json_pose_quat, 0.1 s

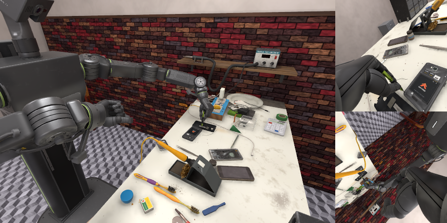R 485 -5 317, 60 76 -24, -79 54 -29, 16, tips 14 20 91, 14 59 92, 5 37 62, -8 34 56, -18 33 50. L 574 478 78, -5 -24 -97, -88 48 -7, 0, tips 16 -29 104, 14 -46 106, 5 -38 53, -8 -34 48, -17 -32 45. Camera 762 -319 558, -40 78 -48, 89 46 0
{"right": {"position": [0.485, -0.005, 0.317], "rotation": [0.590, -0.444, 0.649, 0.184], "gripper": 0.016, "thumb": [0.014, 0.020, 0.091], "index": [0.014, 0.059, 0.092], "middle": [0.005, 0.037, 0.062], "ring": [-0.008, 0.034, 0.056], "little": [-0.018, 0.033, 0.050]}, "left": {"position": [0.574, 0.478, 0.078], "rotation": [0.083, 0.503, -0.855, 0.091], "gripper": 0.000, "thumb": [0.016, -0.029, 0.104], "index": [0.014, -0.046, 0.106], "middle": [0.005, -0.038, 0.053], "ring": [-0.008, -0.034, 0.048], "little": [-0.017, -0.032, 0.045]}}

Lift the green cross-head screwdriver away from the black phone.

{"right": {"gripper": 0.015, "thumb": [0.014, 0.019, 0.091], "index": [0.015, 0.059, 0.092], "middle": [0.005, 0.036, 0.062], "ring": [-0.008, 0.034, 0.055]}, "left": {"position": [0.574, 0.478, 0.076], "rotation": [0.084, 0.503, -0.855, 0.090], "thumb": [0.016, -0.049, 0.096], "index": [0.018, -0.025, 0.096]}}
